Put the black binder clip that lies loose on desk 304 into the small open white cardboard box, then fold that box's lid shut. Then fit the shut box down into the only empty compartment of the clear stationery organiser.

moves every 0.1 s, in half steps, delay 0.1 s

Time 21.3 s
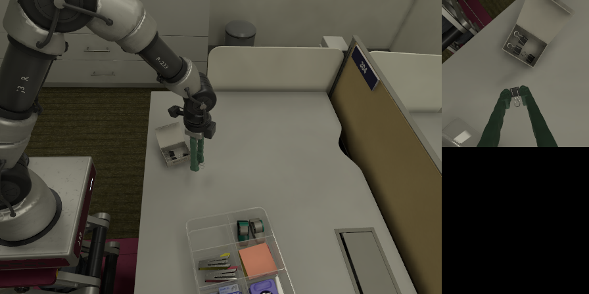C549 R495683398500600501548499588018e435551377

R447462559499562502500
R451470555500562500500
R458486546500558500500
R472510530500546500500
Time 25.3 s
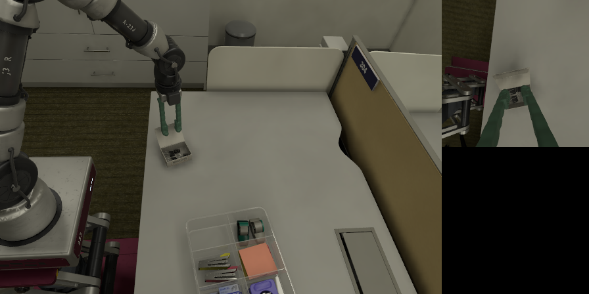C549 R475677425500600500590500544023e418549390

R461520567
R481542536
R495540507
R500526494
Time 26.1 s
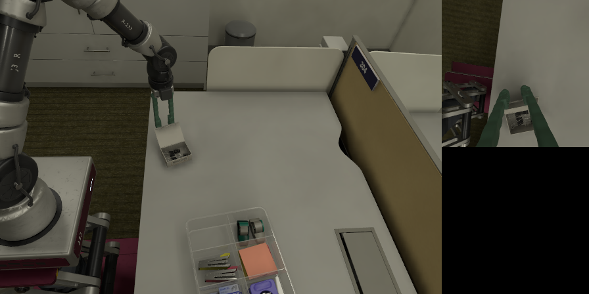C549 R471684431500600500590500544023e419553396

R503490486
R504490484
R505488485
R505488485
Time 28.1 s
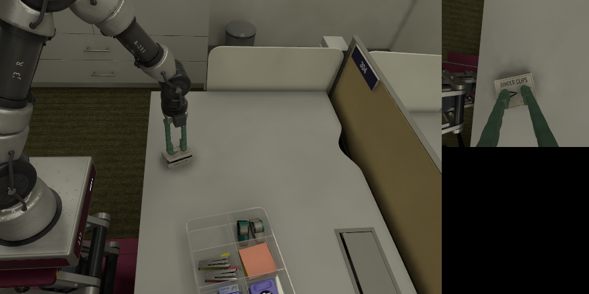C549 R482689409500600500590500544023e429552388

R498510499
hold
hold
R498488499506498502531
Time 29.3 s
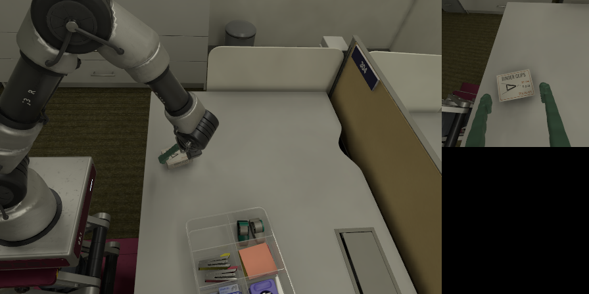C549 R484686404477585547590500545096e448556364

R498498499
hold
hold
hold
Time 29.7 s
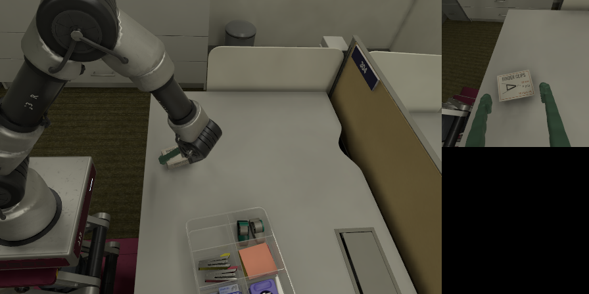C549 R484686404476584548590500545096e449556363

hold
R496500501
hold
hold
hold
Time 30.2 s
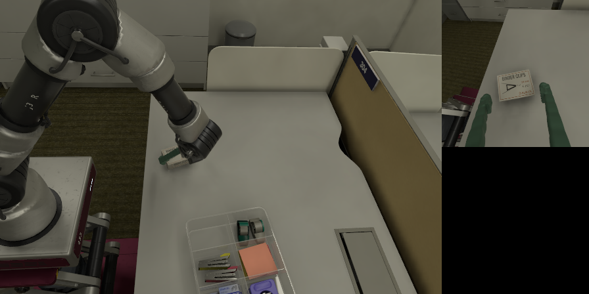C549 R484686404476584548590500545096e449556364

R496514501502500501500
R496528501
R497530501
R497522501
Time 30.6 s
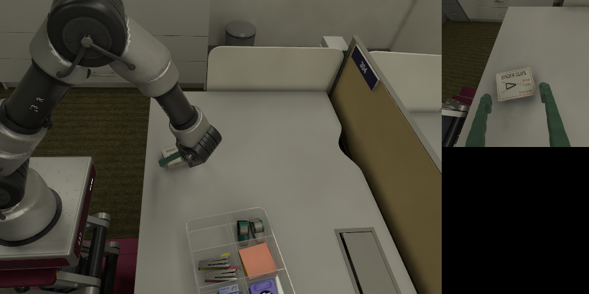C549 R484691404476584549589500545096e453559364

R497512501
R498504499
hold
R496498499500502500476
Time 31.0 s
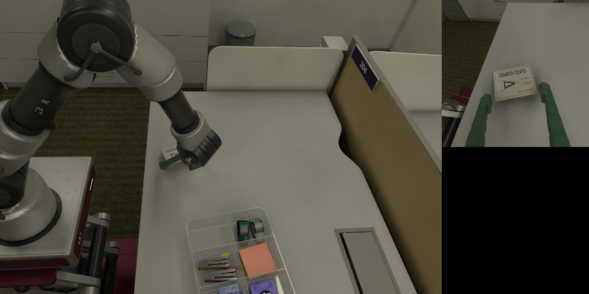C549 R484693404476584549590500545096e455560364

hold
hold
hold
hold
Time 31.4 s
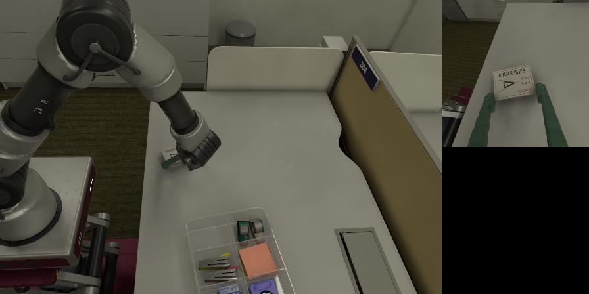C549 R484693404476584549590500544082e454560364

hold
R508484477494502498500
R518468449489504494500
R528450423484506492500
R534442406479508493500
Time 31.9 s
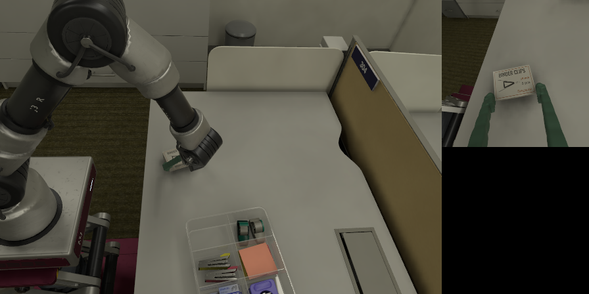C549 R487689397480587545591500542082e448555362

R540438400477510492500
R538438399477508492500
R538438399476508491500
R538438399476510491500
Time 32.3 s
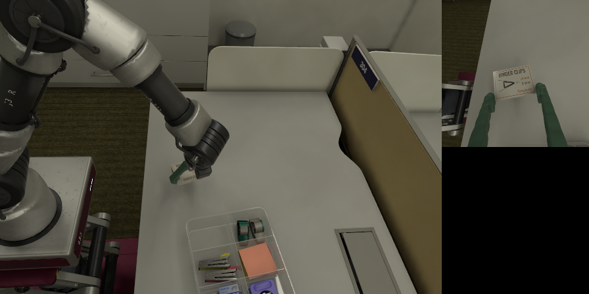C549 R496675375488594532593500536082e438548358

R538438399477510492500
R539438397478508490500
R538444401478508490500
R532460410477510492500
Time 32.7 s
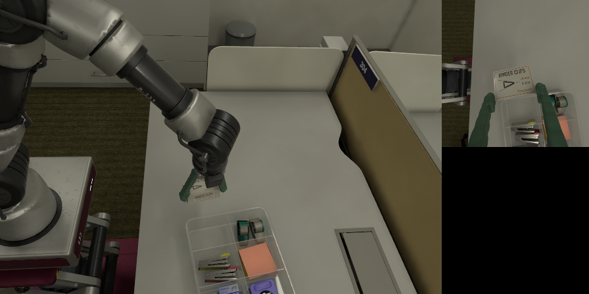C549 R505662353497599517596498529082e433545356

R525494430479508493500
R517528453483506494500
R509544474487504495500
R502546488491502495500
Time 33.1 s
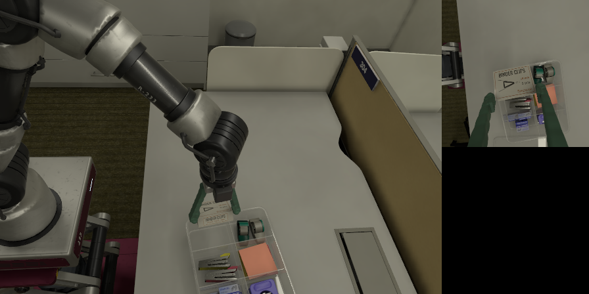C549 R511663339502600503597497524082e436547357

R497528497
R496508501
hold
hold
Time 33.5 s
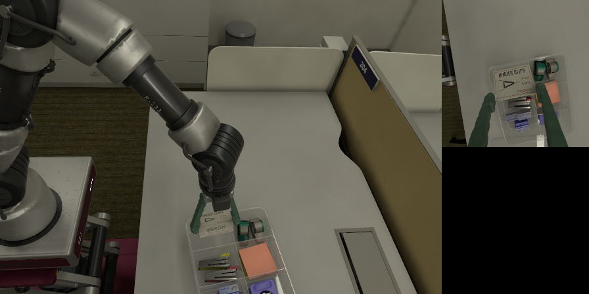C549 R511669338504600501597496524082e438548357

hold
hold
R498496499
hold
hold
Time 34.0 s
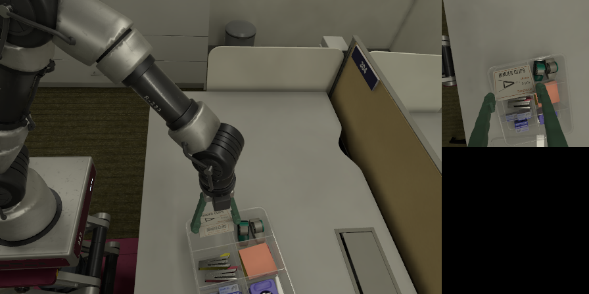C549 R511668338504600501597496524082e438548357

hold
R496512499
R496530499
R498538499500502500500
R498538499
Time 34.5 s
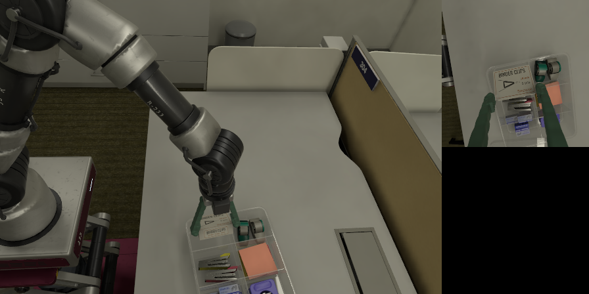C549 R511673338503600501597496524082e440549357

R496538501
R496538501
R498530499
R498522499
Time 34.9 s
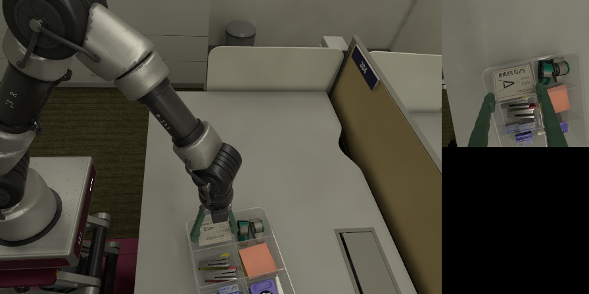C549 R511682338503600501597497523082e446553357

R496518499
R498514499
R497508501
hold
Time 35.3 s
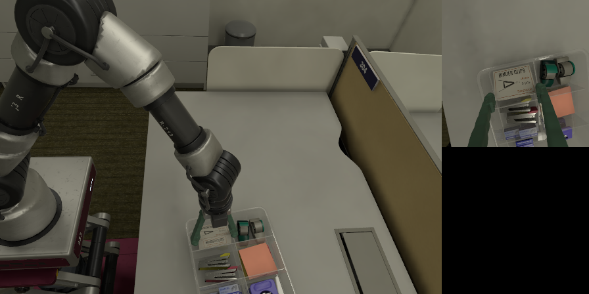C549 R511685338503600501597497523082e448554357

hold
R496498501
hold
hold
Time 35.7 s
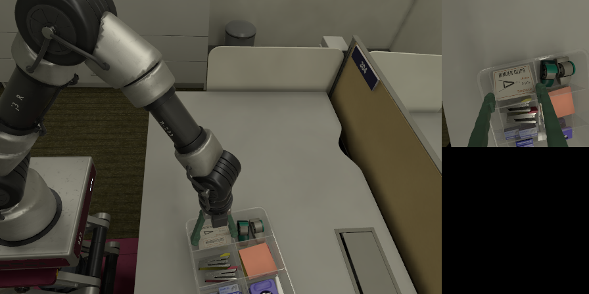C549 R511685338503600501597496523082e448554357

hold
R498500499500500500510
R498500499500500500506
hold
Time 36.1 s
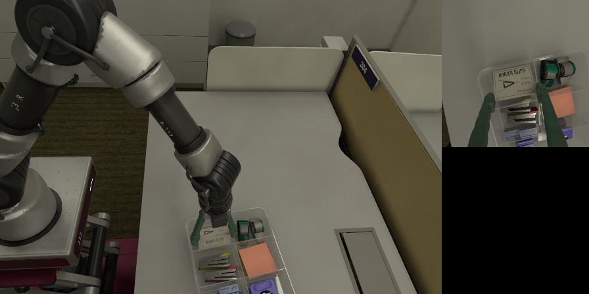C549 R511686338503600501597497523091e448554357

hold
R498492499
R500484500
R500472500500500500503
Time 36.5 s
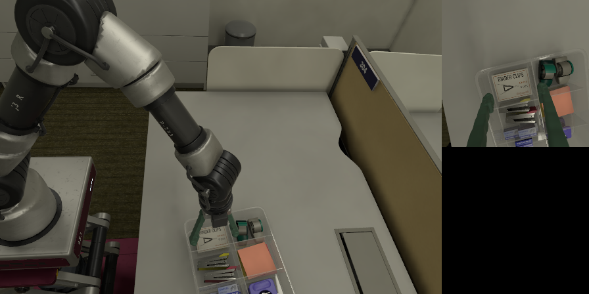C549 R511684338503600501597497523088e447554357

R497456501
R496440501500500500504
R496426499
R496424499
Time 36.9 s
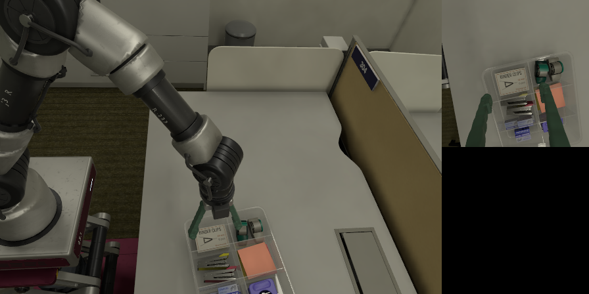C549 R511672338503600501597496523094e440549357

R496440501
R496462499
R496482499
R498494499
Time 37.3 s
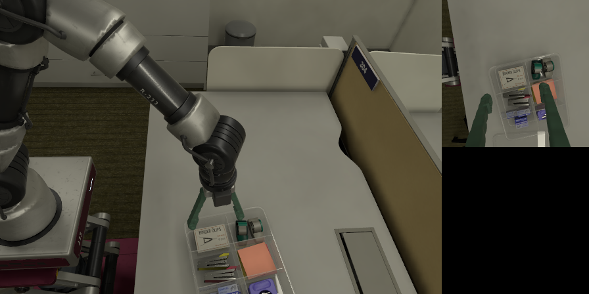C549 R511663338503600501597496523094e435547357

hold
hold
hold
hold
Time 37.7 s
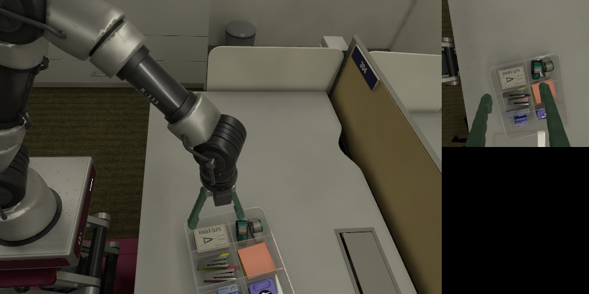C549 R511663338503600501597497523094e435547357

hold
hold
hold
hold
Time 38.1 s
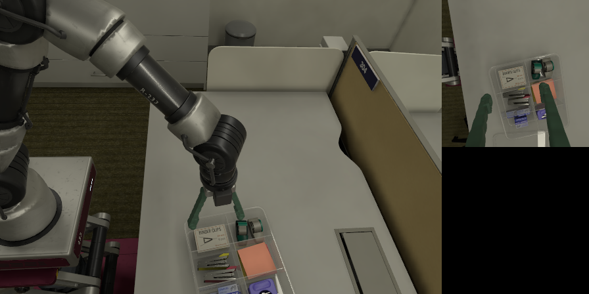C549 R511663338503600501597497523094e435547357

hold
hold
hold
hold
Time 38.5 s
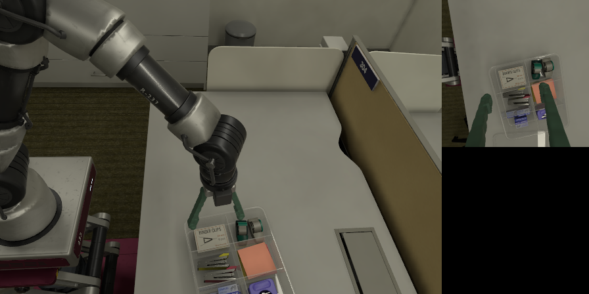C549 R511663338503600501597497523094e435547357

done
